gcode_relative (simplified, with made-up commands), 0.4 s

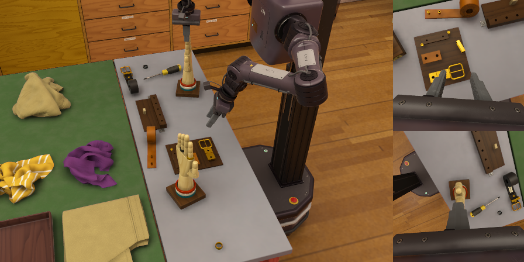R 394 -130 311, -1 0 -100, 94 -35 -1, 0. L 391 206 145, 41 -14 -90, -33 -95 0, 46. Camera 809 1482 1295, -20 -71 -67, -96 27 1

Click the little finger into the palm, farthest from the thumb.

T1 G91 G1 X0.1 Y1.0 Z-41.2 A0.0 B0.0 C0.0 S0.3
T2 G91 G1 X0.3 Y0.3 Z-0.2
